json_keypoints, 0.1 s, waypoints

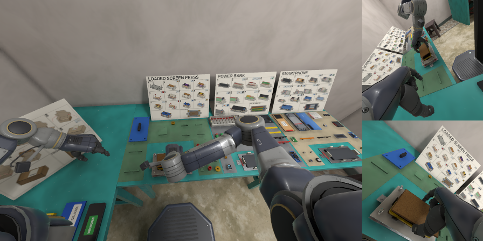R 365 23 82, 2 1 -100, 100 1 2, 44, tips 15 6 124, 15 85 126, 7 45 63, -10 42 56, -22 42 51. L 363 341 169, 1 -1 -100, -17 99 -1, 51, tips 15 -2 124, 15 -92 126, 6 -44 74, -10 -40 66, -21 -39 59. Base. Camera 110 -5 666, 65 -6 -76, -8 -100 0
{"right": {"points": [362.2, 21.9, 201.8, 332.7, 22.4, 81.1, 396.7, 22.9, 82.5], "thumb": [15.2, 6.2, 124.4], "index": [15.5, 85.3, 125.6], "middle": [6.6, 45.0, 62.7], "ring": [-10.0, 42.2, 55.9], "little": [-21.9, 41.7, 50.7]}, "left": {"points": [362.8, 342.0, 288.7, 357.3, 376.2, 168.4, 369.4, 306.3, 169.0], "thumb": [15.2, -1.9, 124.3], "index": [15.2, -91.9, 125.7], "middle": [6.3, -43.5, 74.4], "ring": [-9.9, -39.9, 65.7], "little": [-21.0, -39.4, 59.2]}, "base": [0.0, 0.0, 0.000]}

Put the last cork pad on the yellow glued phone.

{"right": {"points": [362.1, 21.7, 196.6, 340.2, 21.8, 76.1, 389.0, 21.5, 77.1], "thumb": [16.1, 26.7, 122.7], "index": [17.2, 65.4, 123.7], "middle": [6.6, 45.0, 62.6], "ring": [-10.1, 42.4, 55.8], "little": [-21.5, 41.8, 50.5]}, "left": {"points": [363.0, 341.8, 288.6, 356.8, 375.9, 168.3, 370.0, 306.4, 168.8], "thumb": [14.9, -1.3, 124.3], "index": [15.2, -91.8, 125.7], "middle": [6.3, -43.6, 74.5], "ring": [-9.9, -39.8, 65.3], "little": [-21.6, -39.5, 58.6]}, "base": [-0.2, 0.1, 0.000]}
